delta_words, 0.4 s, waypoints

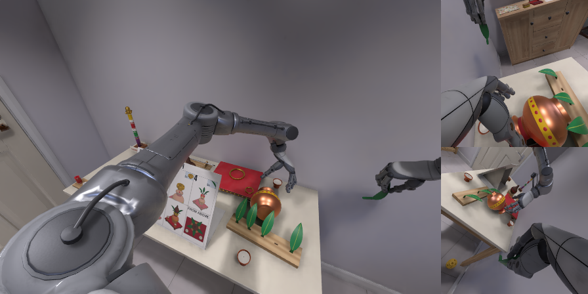R 595 461 413, 13 97 21, -84 -1 55, 0, tips 17 43 134, 25 56 134, 6 59 134, -11 55 132. L 241 547 525, -38 90 -19, -91 -33 27, 104, tips 9 10 133, 25 -112 135, 6 -113 135, -11 -113 131. Base. Head 38 34. Camera 1410, 0 56 83, 100 0 0

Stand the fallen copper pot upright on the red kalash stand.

R right 1 tipaway 0t502509497i498492496m500496498r500501500 L down 30 away 17 tipnear 3 cw 5 tipleft 2i500500500m500500500 B500500500
